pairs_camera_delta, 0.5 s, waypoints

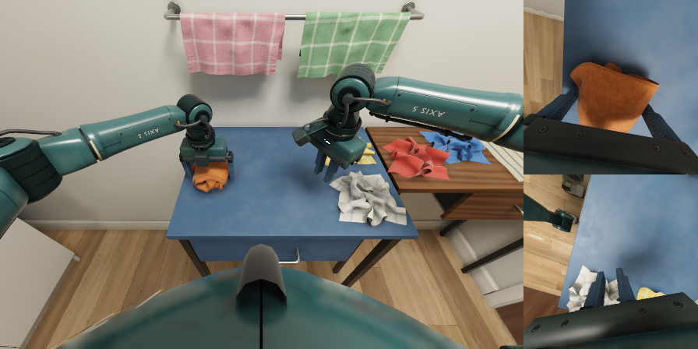R 146 -4 512, -1 66 75, -57 -62 53, 20. L -148 0 637, 1 67 75, 100 0 -1, 110. Base. Head 0 48. Camera 666, 0 -67 -74

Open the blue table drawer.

R: position x=+0 y=+0 z=+0 | L: position x=+0 y=+0 z=+0 rotation rx=+0.1 ry=+0.0 rz=+0.0 grip=-38 | base forward=+0 left=+0 turn_left=+0.0 | head pan=+0.0 tilt=-0.1
